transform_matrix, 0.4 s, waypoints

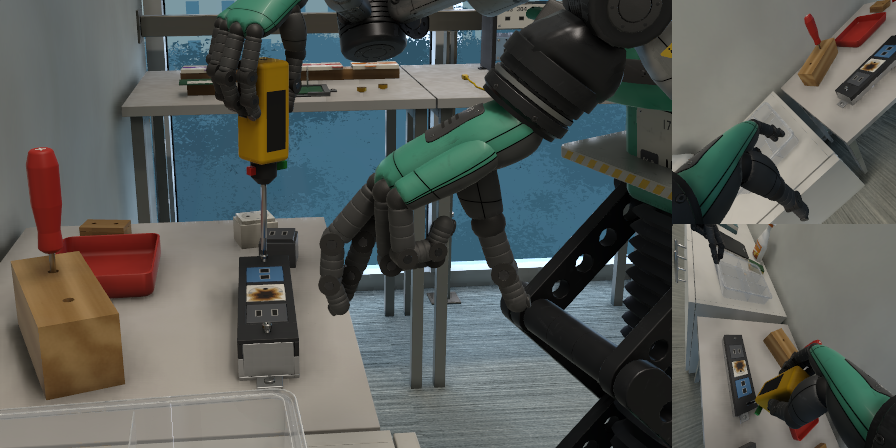R 437 -126 220, 2 -1 -100, 86 51 1, 35, tips 18 21 124, 20 72 125, 3 71 125, -13 70 121, -28 67 109. L 442 291 162, 0 0 -100, -91 41 0, 96, tips 15 12 123, 24 -105 125, 6 -106 126, -10 -40 66, -21 -39 60. Base. Camera 690 822 394, -31 -90 -30, -94 33 -1
right matrix: -0.512 0.859 0.024 0.437 0.859 0.512 -0.012 -0.126 -0.022 0.014 -1.000 0.220; gripper: 0.035; thumb: 0.018 0.021 0.124; index: 0.020 0.072 0.125; middle: 0.003 0.071 0.125; ring: -0.013 0.070 0.121; little: -0.028 0.067 0.109
left matrix: -0.414 -0.910 0.001 0.442 -0.910 0.414 -0.004 0.291 0.003 -0.002 -1.000 0.162; gripper: 0.096; thumb: 0.015 0.012 0.123; index: 0.024 -0.105 0.125; middle: 0.006 -0.106 0.126; ring: -0.010 -0.040 0.066; little: -0.021 -0.039 0.060
base: 0.000 0.000 0.000

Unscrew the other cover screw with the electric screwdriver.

right matrix: -0.512 0.859 0.010 0.437 0.859 0.512 -0.017 -0.128 -0.020 0.000 -1.000 0.210; gripper: 0.021; thumb: 0.019 0.060 0.108; index: 0.020 0.048 0.118; middle: 0.004 0.058 0.121; ring: -0.012 0.066 0.120
left matrix: -0.414 -0.910 -0.001 0.443 -0.910 0.414 -0.003 0.291 0.003 0.000 -1.000 0.161; thumb: 0.015 0.011 0.124; index: 0.023 -0.105 0.125
